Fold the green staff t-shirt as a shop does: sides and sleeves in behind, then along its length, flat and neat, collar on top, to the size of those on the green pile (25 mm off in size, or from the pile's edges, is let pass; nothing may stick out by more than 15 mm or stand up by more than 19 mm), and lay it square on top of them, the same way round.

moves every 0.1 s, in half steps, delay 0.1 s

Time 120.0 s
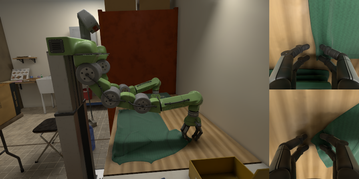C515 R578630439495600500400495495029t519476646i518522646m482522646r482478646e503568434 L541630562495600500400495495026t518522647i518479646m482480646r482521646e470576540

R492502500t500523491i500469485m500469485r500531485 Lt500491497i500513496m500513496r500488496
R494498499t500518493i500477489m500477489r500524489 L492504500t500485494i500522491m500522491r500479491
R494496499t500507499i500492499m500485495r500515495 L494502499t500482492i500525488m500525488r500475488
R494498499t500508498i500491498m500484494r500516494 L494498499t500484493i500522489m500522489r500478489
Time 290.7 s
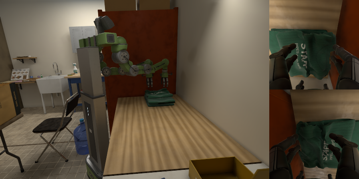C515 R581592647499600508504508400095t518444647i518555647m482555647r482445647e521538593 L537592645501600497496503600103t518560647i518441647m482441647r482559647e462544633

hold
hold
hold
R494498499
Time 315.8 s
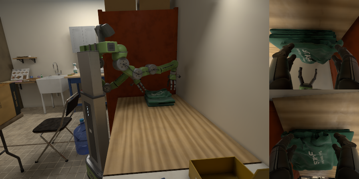C515 R595595628490599507504507400115t519434647i518565648m482565648r482436648e533539586 L519599634553585502496500600116t518567647i518435648m482436648r482564648e421587625

R481484514t500502499i500499498m500500498r500500498 L522472503498500526500t500499499i500499498m500500498r500500498
R479486514499500496500i500500498m500501498r500499498 L522478503498500526500t500499499i500498498m500497498r500502498
R479486514499500496500t500505499i500497499m500498499r500502499 L524480503498500526500t500502498i500494498m500495498r500505498
R478490516499500496500t500502500i500498500m500498500r500502500 L525482505498500526500t500491501i500511501m500512501r500488501
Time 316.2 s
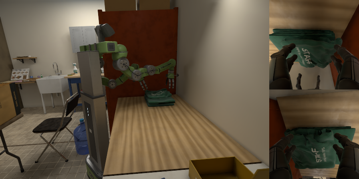C515 R591592632494600507503507400110t519437646i518563647m482564647r482436647e529541587 L525594635533594501496500600110t518563647i518437648m482439647r482561647e436576627

R478490518501500496500t500507501i500489502m500489502r500511502 L527482506499500524500t500496499i500502499m500502499r500498499
R476490517501500494500t500502500i500497500m500496500r500503500 L528484504499500524500m500499499r500501499
R476492517499500494500t500504501i500492501m500493501r500507501 L528486504499500524500t500497499i500499499m500500499r500500499
R476494517t500511501i500482501m500483501r500517501 L526488504499500522500t500492501i500507501m500509501r500491501
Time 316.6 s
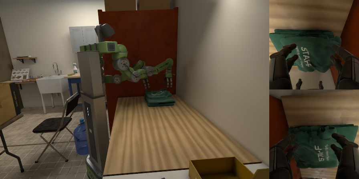C515 R587591636498600507504507400099t519441647i518556647m482557648r482443648e525543588 L531591636515599501496500600100t518557647i518441647m482443647r482557647e450563628

R481496514500500498500t500501500i500501499m500500499r500500499 L523492505498500520500t500501500i500500499m500501500r500500499
R483498511500500498500t500501500i500498500m500498500r500502500 L516496503499500514500t500503500i500499499m500497499r500503499
R489498506t500495499i500511498m500509498r500491498 L508496502500500508500r500506499
Ri500506499
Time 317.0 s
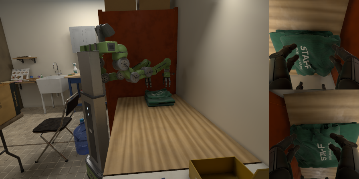C515 R585591638499600507504507400093t519444647i518553647m482554648r482447648e523544589 L534590637505600500496500600100t518558647i518442647m482444647r482557647e458555629

L498496500m500498500
hold
Rr500499500
R498498502 Lt500499500i500501500m500501500
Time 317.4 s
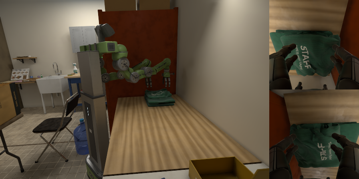C515 R584590638499600507504507400099t519443647i518557647m482558647r482442647e523544589 L534590637505600500496500600100t518558647i518442647m482442647r482558647e458554629

R497500505 L497500505m500501500
R494500509t500501500m500499500r500501500 L496502509t500498500i500502500m500502500r500498500
R492502519t500505500i500494501m500493501r500507501 L496504518502500502500t500496500i500506501m500505501r500494501
R492502527500500498500t500502500i500498500m500498500r500502500 L498504526t500499500i500502500m500502500r500498500
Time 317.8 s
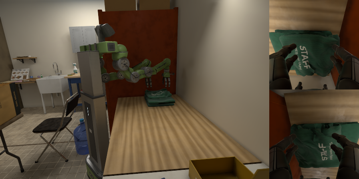C515 R584591640499600507504507400097t519444647i518557647m482557647r482443647e523544590 L534591639505600501496500600096t518556647i518444647m482444647r482556647e458554629

R491504533t500503500i500495500m500495500r500504500 L499504533503500503500t500498500i500505500m500505500r500496500
R491506533t500507500i500489500m500489500r500511500 L497506532503500503500t500493500i500511500m500512500r500489500
R491504533502500500500t500502500i500499500m500499500r500501500 L497504532503500503500t500498500i500501500m500501500r500499500
R491504533t500504500i500493500m500493500r500508500 L497504532503500503500t500496500i500507500m500507500r500493500
